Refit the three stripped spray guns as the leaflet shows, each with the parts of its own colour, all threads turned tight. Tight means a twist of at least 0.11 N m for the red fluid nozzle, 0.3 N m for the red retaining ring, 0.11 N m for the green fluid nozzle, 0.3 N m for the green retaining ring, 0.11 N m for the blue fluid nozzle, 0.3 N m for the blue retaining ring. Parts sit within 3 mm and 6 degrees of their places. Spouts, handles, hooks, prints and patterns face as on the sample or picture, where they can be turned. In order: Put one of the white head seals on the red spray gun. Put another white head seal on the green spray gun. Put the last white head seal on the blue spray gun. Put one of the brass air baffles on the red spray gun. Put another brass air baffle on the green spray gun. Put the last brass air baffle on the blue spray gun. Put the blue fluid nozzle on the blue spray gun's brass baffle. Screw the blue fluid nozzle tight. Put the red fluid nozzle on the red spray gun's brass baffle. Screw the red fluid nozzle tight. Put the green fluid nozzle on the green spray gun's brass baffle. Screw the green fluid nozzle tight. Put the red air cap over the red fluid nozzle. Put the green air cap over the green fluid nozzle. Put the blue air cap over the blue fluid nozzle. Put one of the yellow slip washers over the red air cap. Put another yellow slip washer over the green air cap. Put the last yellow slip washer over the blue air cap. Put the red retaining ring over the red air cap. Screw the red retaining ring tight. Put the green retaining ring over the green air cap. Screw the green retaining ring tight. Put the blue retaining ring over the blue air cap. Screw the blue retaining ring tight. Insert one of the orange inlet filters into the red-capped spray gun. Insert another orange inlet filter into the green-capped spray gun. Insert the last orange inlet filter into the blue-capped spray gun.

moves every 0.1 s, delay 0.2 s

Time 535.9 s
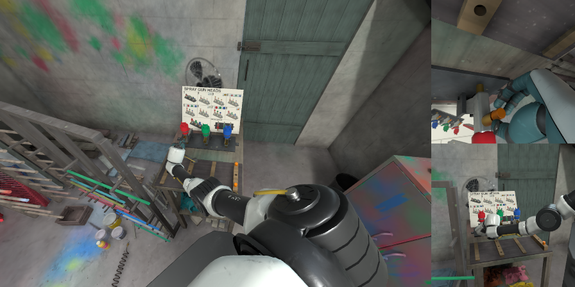C546 R450661412512505599450586501014t514532624i524563625m506561624r490543557l478542551e496614302 E460545

Rm500501500r500500502
Rt501499500i500501500r500500502l501499502
Rr500500502l500499502
R500497498r500500502l500500502
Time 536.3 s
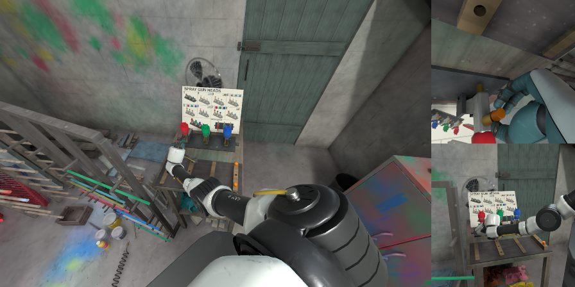C546 R450661412512505599450586501017t515531624i524563625m506563625r490541562l479539558e496614302 E460545

Rr500500502
R500498498r500500502
Rr500500502
hold
R500498496r500499501
R499499488
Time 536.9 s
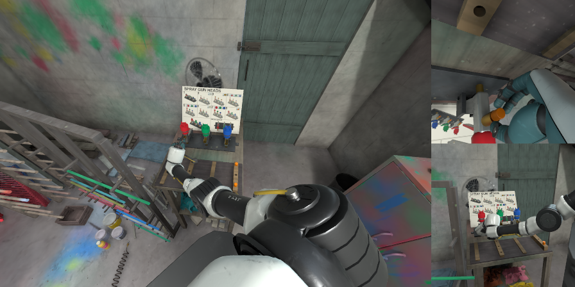C546 R450661412512505599450586501018t515530624i524564625m506563625r490541565l478539559e496614302 E460545

R499501483
R499500486
hold
hold
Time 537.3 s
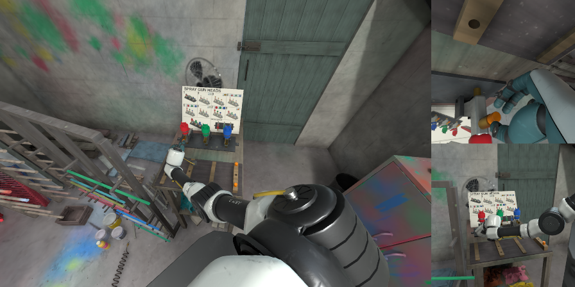C546 R450662408512505599450586501018t515530624i524564625m506563625r490540566l478539559e497617298 E460545

R500499500
hold
hold
Rt500501500i500498500m500498500
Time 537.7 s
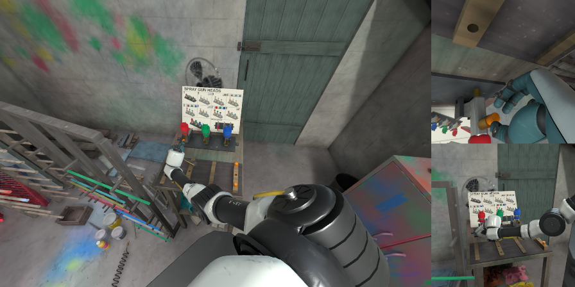C546 R450662408512505599450586501018t515530624i524564625m506563625r490540566l478539559e496617298 E460545

Rt500504500i500495500m500495500
hold
Rt500503500i500495500m500495500
Rt500503500i500496500
Rt500503500
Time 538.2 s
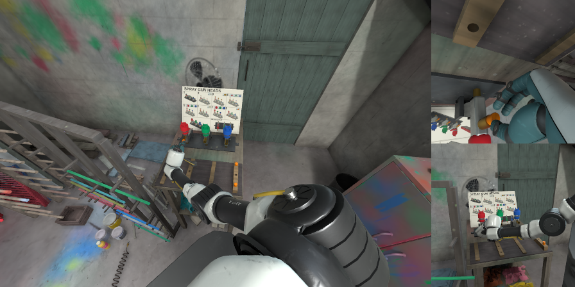C546 R450662408512505599450586501010t515534624i524559625m506559625r490540566l478539559e496617298 E460545

Rt499500500i500499500
Rt500507498i499496499m500496498r500500499
Rt500501500i500499500m500499500r500500501
Rt501507498i499496499m500497499r500500499l500500499
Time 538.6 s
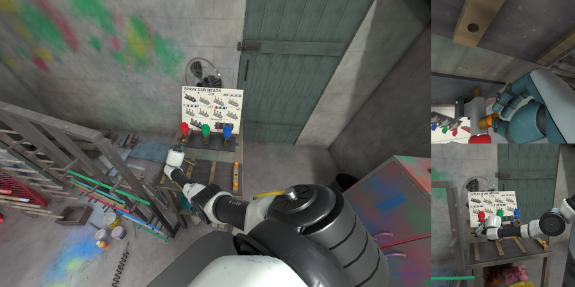C546 R450662408512505599450586501003t515537624i524555625m506555625r490540566l478539559e496617298 E460545

Rt500497501i500502500m500502501l501500500
Rt500498501r500500501
Rr500500501l500500501
hold
hold
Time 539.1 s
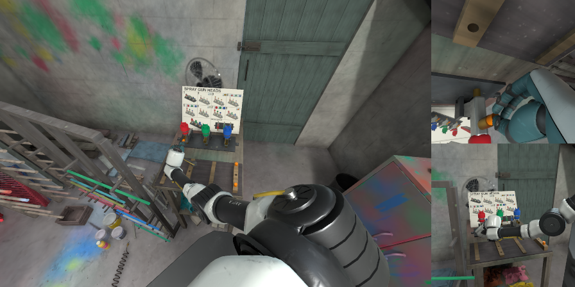C546 R450662408512505599450586501003t515538624i523555625m506556625r490540566l479539559e496617298 E460545

R500498500
R500498502
R501498503
R501498503
R501498503
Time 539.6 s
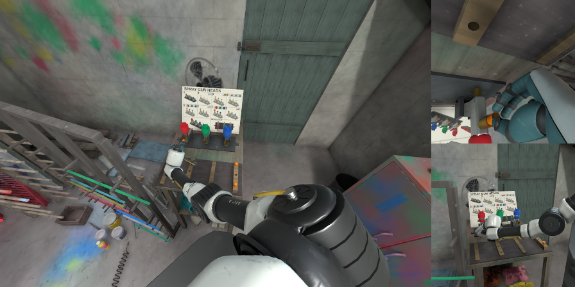C546 R450662409512505599449586502003t515537624i523556625m506556625r490540566l478539560e496616299 E460545

R501497504
R501497505
R502497506
R501497503t500501500m501503502
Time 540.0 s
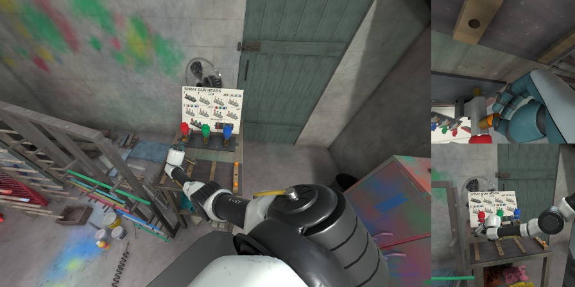C546 R450662410512506599450586501003t515537624i523556625m506554624r490540566l478539560e496616300 E460545

R501496501t500502499m500502501
R500497498t500507498i500498499m500500501r500500498l501500499
R500497496t501511497i499496499m500497499r500500497l501500497
R500497494t501513495i499494498m500495498r500500497
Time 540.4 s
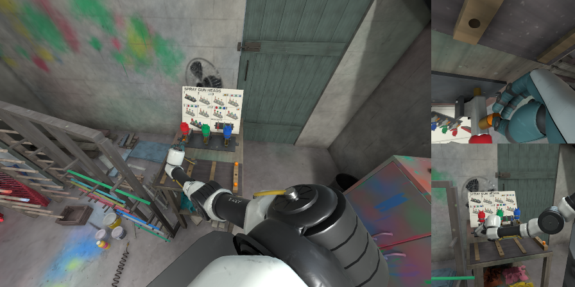C546 R450662409512505599450586501001t515539623i523555625m506555624r490540566l479539559e496616300 E460545

R499498492t501510496r500500497l501500497
R499499491t500494502i501503501m500503502r500500502l500500502
R499497492r500500502l500500502
R500498493
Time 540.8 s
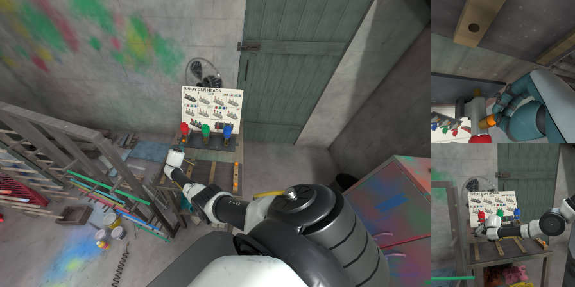C546 R449662407512505599450586501000t515544622i523554624m506553624r490540563l479539557e496617297 E460545

R500498496r500500502l500500501
hold
Rl500500501
hold
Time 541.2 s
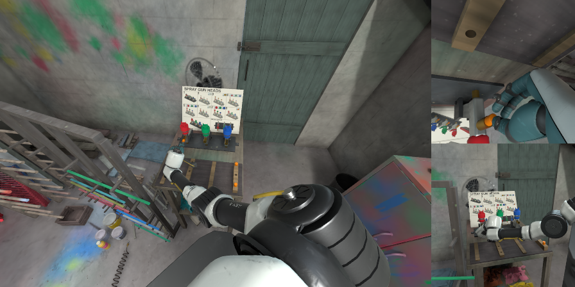C546 R449662406512505599450586501003t515538624i524556625m506556625r490540566l479539559e497618296 E460545

R499498498499501500500t500492500i500508500m500508500
R499497495495502502500
R502496493491504505500
R512495491485506508500
R524495491481508510500
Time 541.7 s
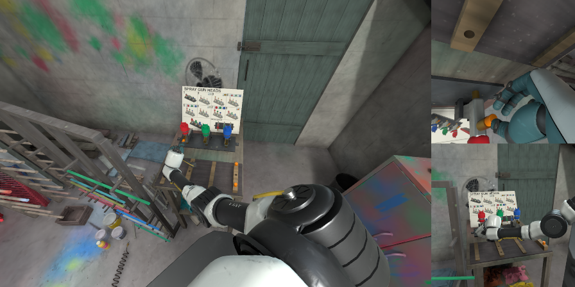C546 R449662405514510599448586499016t515532624i524563625m506562625r490540566l479539559e496618295 E460545

R538494492478509511500
R548495493477510512500
R554495494476510512500
R556496493476510512500
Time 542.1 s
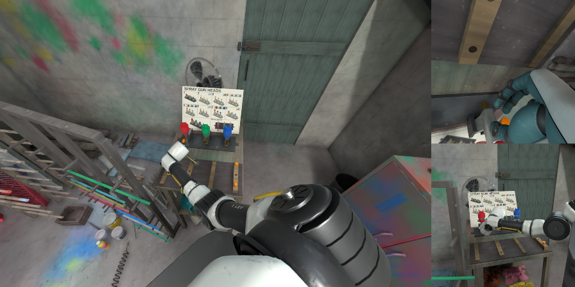C546 R460661402521536591437576484018t515530624i524564625m506563625r490540566l479539559e504622296 E460545

R557496491476510512500
R557497489476510512500
R557497486476510512500
R557498482475510512500
